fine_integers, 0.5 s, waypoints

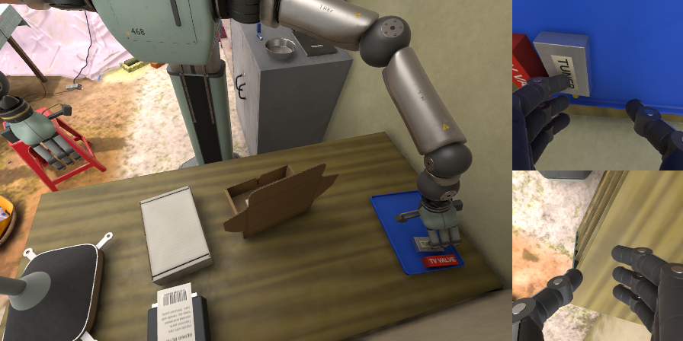R 392 -267 141, 6 12 -99, 64 76 13, 30, tips 0 -24 145, 23 23 146, 0 23 146, -23 23 146. L 492 810 43, 11 50 -86, -99 -1 -13, 57, tips 0 38 145, 23 -36 146, 0 -36 147, -23 -36 147. Base. Camera 760 295 674, -57 -2 -82, -7 100 2
39213,-26727,14129,10673,29287,2104,2960,0,-2446,14483,2303,2262,14628,0,2284,14628,-2303,2250,14630,49218,81023,4342,-19244,18294,3855,5661,0,3801,14486,2303,-3563,14573,0,-3630,14656,-2303,-3631,14688,0,0,0

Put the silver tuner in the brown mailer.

39309,-26614,14139,10677,29296,2074,2954,0,-2458,14477,2303,2230,14636,0,2296,14622,-2303,2230,14646,45968,78566,4232,-19238,18422,4031,5789,0,3903,14489,2303,-3779,14728,0,-3585,14661,-2303,-3592,14688,5,1,-3
